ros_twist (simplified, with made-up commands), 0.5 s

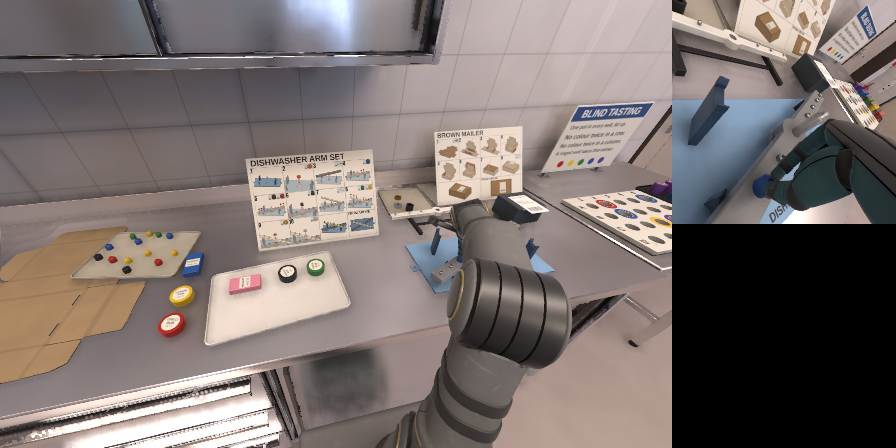R 443 -311 79, 1 -1 -100, 45 -89 2, 0, tips 12 31 105, 14 47 105, 5 37 62. Base. Camera 24 142 566, 78 -16 -61, -20 -98 0

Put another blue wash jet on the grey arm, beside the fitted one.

twist: {linear: {x: 0.001, y: 0.118, z: 0.032}, angular: {x: 0.00, y: 0.00, z: 0.00}}
gripper: {position: 0.015}
thumb: {thumb_x: 0.000, thumb_y: -0.026, thumb_z: -0.001}
index: {index_x: -0.002, index_y: 0.024, index_z: 0.001}
middle: {middle_x: 0.000, middle_y: 0.000, middle_z: 0.000}
cmd_vel: {linear: {x: 0.000, y: 0.000}, angular: {z: 0.000}}
